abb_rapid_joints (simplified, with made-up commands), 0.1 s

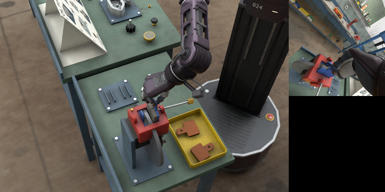R joints 111 6 -131 44 94 -80 79, 667 -154 1089, -9 -9 -99, 66 -75 1, 0, tips 12 31 104, 20 42 105, 5 45 105, -9 36 47, -18 35 43. Torso joints 680. Base. Camera 1209 114 1952, -51 -29 -81, -48 88 0
MoveAbsJ [111.3,5.6,-131.4,43.5,94.3,-80.5,79.3], v10, fine, tool0;
g_MoveTo 0.4;
Set_thumb [12.4,30.6,104.0];
Set_index [20.3,41.9,105.4];
Set_middle [5.1,45.4,104.5];
Set_ring [-8.7,35.8,46.9];
Set_little [-18.4,35.2,43.0];
Set_torso [679.8];
Set_base [0.0,0.0,0.0];

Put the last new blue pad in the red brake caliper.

MoveAbsJ [112.2,7.4,-131.2,47.7,93.7,-78.9,82.4], v200, fine, tool0;
g_MoveTo 0.0;
Set_thumb [17.2,44.6,99.0];
Set_index [17.8,37.3,102.9];
Set_middle [4.4,40.3,101.9];
Set_ring [-8.9,35.0,47.2];
Set_little [-18.1,35.2,43.2];
Set_base [-0.1,0.1,0.0];
